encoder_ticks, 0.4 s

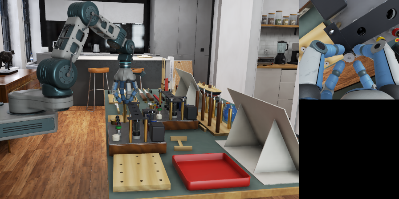R joints 57 -79 23 100 -1 56 -148, 517 10 180, 0 1 -100, -99 17 0, 34, tips 0 -27 157, 26 0 157, 0 27 157, -27 0 158. Torso joints 592. Base. Camera -113 -1197 470, 53 82 -21, 84 -54 2
2692,1155,2313,3190,2042,2689,363,34,0,-27,157,26,0,157,0,27,157,-27,0,158,592,0,0,2048

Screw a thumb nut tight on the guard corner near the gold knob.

2693,1151,2310,3194,2047,2684,168,34,0,-26,157,27,0,157,0,27,157,-27,0,158,592,0,0,2048
